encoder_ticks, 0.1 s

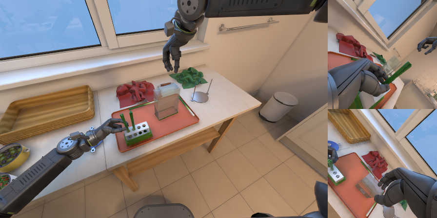R joints 137 22 -124 88 124 -59 21, 533 -54 315, -17 -13 -98, 83 51 -21, 21, tips 13 23 105, 20 56 105, 6 56 106, -8 34 56, -18 33 50. L joints -5 55 -17 116 140 -26 -1, 431 147 115, -6 -100 -3, -100 6 2, 8, tips 13 -27 104, 20 -48 106, 5 -49 105, -8 -36 47, -18 -35 43. Torso joints 704. Base. Head -3 47. Camera 132 -3 534, 68 -3 -73, -5 -100 0
3608,2297,638,3052,3455,1376,2290,21,13,23,105,20,56,105,6,56,106,-8,34,56,-18,33,50,1994,2679,1853,3370,3636,1756,2034,8,13,-27,104,20,-48,106,5,-49,105,-8,-36,47,-18,-35,43,704,0,0,2048,2018,2582

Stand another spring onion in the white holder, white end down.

3567,2288,589,3107,3326,1538,2407,21,13,23,105,20,56,105,6,56,106,-8,34,55,-18,34,49,1981,2690,1881,3357,3649,1725,2024,11,13,-26,104,20,-50,106,5,-50,105,-8,-36,46,-18,-35,43,703,0,0,2048,2018,2582
